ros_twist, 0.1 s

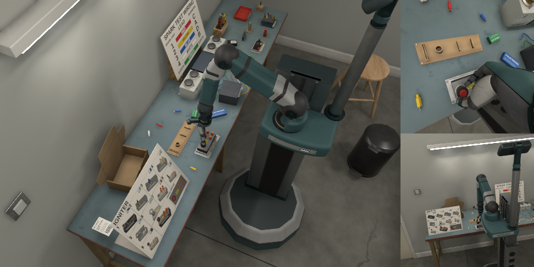R 124 -376 81, 51 31 -80, -68 -42 -60, 20, tips 14 22 124, 15 71 125, 7 43 73. Base. Camera 1058 29 1614, -52 -24 -82, -41 91 0

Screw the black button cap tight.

twist: {linear: {x: 0.000, y: 0.000, z: 0.000}, angular: {x: 0.00, y: 0.00, z: 0.44}}
gripper: {position: 0.020}
thumb: {thumb_x: 0.000, thumb_y: 0.000, thumb_z: 0.000}
index: {index_x: 0.000, index_y: 0.000, index_z: 0.000}
middle: {middle_x: 0.000, middle_y: 0.000, middle_z: 0.000}
cmd_vel: {linear: {x: 0.000, y: 0.000}, angular: {z: 0.00}}
